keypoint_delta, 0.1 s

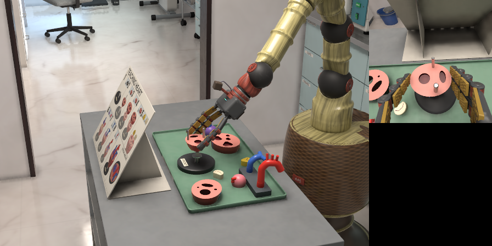R 35 764 1521, -69 70 -19, -25 1 97, 84. Base. Camera 870, 0 42 91, 100 1 0

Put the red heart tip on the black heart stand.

R502502500497499509502499495 B500500500
